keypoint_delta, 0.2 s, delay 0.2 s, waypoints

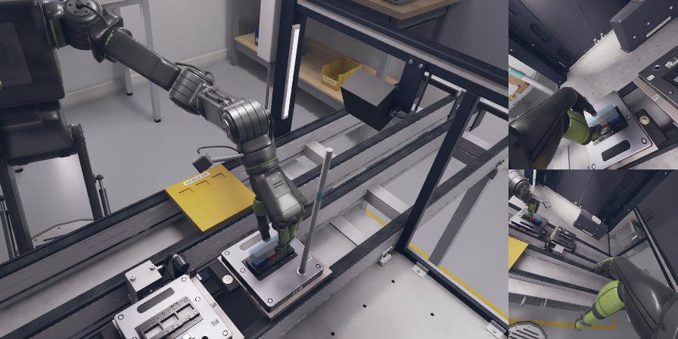R -406 328 604, 0 100 0, 39 0 -92, 96, tips 15 -12 123, 21 106 124, 4 106 125, -13 107 122, -28 104 102. L 67 577 467, 3 100 -4, -63 5 78, 9, tips 15 -30 124, 16 -63 125, 7 -45 65, -10 -43 58, -22 -41 52. Base. Camera 763, 4 66 75, 100 -6 0

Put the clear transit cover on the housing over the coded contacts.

R499500500501500501501500501 L500508500506500493494500507t501493498i501507498m500500500r500500499l500500500 B500499500
